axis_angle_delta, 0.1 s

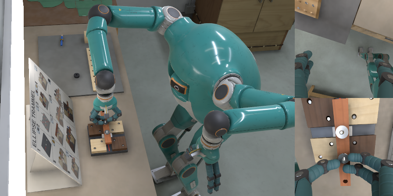R 489 22 49, -2 1 -100, 96 -28 -2, 9, tips 0 -16 130, 12 15 131, -12 5 129. L 353 463 238, 0 0 -100, 0 -100 0, 126, tips 0 75 145, 12 -74 147, -12 -74 147. Base. Camera 929 986 1339, -37 -57 -73, -89 46 9

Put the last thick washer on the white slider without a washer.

right position: 0.0 0.0 -0.1; gripper: 0.7; middle: 0.0 0.1 0.1
left position: 0.0 0.0 0.0
base: 0.0 0.0 0.0
